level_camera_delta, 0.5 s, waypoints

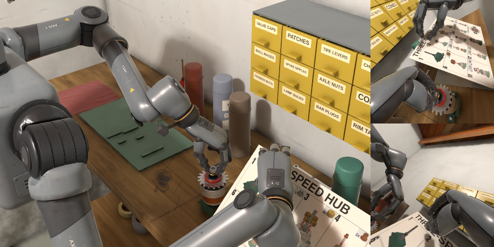R 151 648 817, 16 56 81, 8 -83 55, 12, tips 17 32 124, 25 61 124, 6 61 124, -14 61 121. L 31 739 933, 0 100 1, -98 0 19, 8, tips 16 -36 123, 25 -64 125, 6 -57 124, -13 -41 58. Base. Camera 1780, -3 54 84, 100 5 0

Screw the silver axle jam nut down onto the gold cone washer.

R500501499500500500500t500500500i500500500m500499500r500500500 L501499498500589500492t501491497i499508498m500502499r500499499 B500500499
